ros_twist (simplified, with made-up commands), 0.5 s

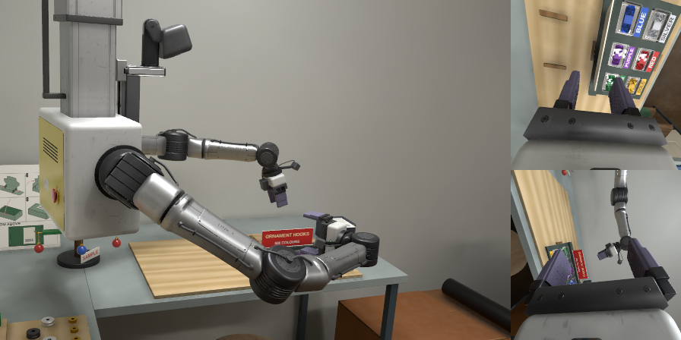R 554 -217 992, -34 94 0, 0 0 100, 94. L 717 172 965, 30 -5 -95, -18 -98 0, 49. Base. Camera -391 -1392 1493, 53 82 -22, 85 -53 7

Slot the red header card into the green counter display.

right_twist: {linear: {x: 0.000, y: 0.000, z: 0.000}, angular: {x: 0.00, y: 0.00, z: 0.00}}
right_gripper: {position: 0.094}
left_twist: {linear: {x: -0.023, y: 0.011, z: 0.026}, angular: {x: 0.00, y: -0.01, z: -0.01}}
left_gripper: {position: 0.094}
cmd_vel: {linear: {x: 0.000, y: 0.000}, angular: {z: 0.000}}
